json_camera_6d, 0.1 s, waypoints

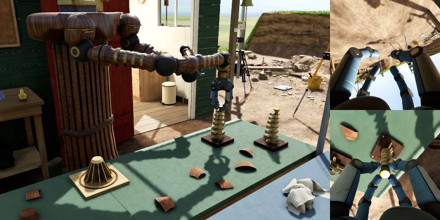R 333 -21 1710, 0 95 33, -38 -30 87, 34, tips 0 -27 179, 27 0 178, 0 27 178, -27 0 178. L 328 -330 2377, 62 46 64, -70 -4 71, 48, tips 0 34 179, 34 0 179, 0 -34 179, -34 0 179. Base. Camera 769, 0 -95 -33
{"right": {"position": [0.333, -0.021, 1.710], "rotation": [-0.925, 0.125, -0.360, -0.381, -0.300, 0.875], "gripper": 0.034, "thumb": [0.000, -0.027, 0.179], "index": [0.027, 0.000, 0.178], "middle": [0.000, 0.027, 0.178], "ring": [-0.027, 0.000, 0.178]}, "left": {"position": [0.328, -0.330, 2.377], "rotation": [-0.349, 0.887, -0.302, -0.704, -0.036, 0.709], "gripper": 0.048, "thumb": [0.000, 0.034, 0.179], "index": [0.034, 0.000, 0.179], "middle": [0.000, -0.034, 0.179], "ring": [-0.034, 0.000, 0.179]}, "base": [0.000, 0.000, 0.000]}

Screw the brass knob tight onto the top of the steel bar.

{"right": {"position": [0.333, -0.022, 1.710], "rotation": [-0.404, 0.299, -0.864, -0.915, -0.125, 0.384], "gripper": 0.034, "thumb": [0.000, -0.027, 0.179], "index": [0.027, 0.000, 0.178], "middle": [0.000, 0.027, 0.179], "ring": [-0.027, -0.001, 0.178]}, "left": {"position": [0.328, -0.330, 2.377], "rotation": [-0.349, 0.887, -0.302, -0.704, -0.036, 0.709], "gripper": 0.048, "thumb": [0.000, 0.034, 0.179], "index": [0.034, 0.000, 0.179], "middle": [0.000, -0.034, 0.179], "ring": [-0.033, 0.000, 0.179]}, "base": [0.000, 0.000, 0.000]}
